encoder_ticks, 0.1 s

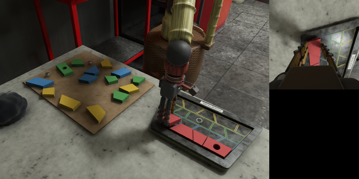R joints -31 24 29 80 0 47 116, 577 324 72, 1 0 -100, -100 -8 -1, 50. Torso joints 107. Base. Camera 1138 609 709, -60 -49 -64, -65 76 2
1699,2317,2376,2955,2044,2580,3370,50,107,0,0,2048

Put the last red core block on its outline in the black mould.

1697,2327,2378,2950,2043,2573,3372,44,107,0,0,2048
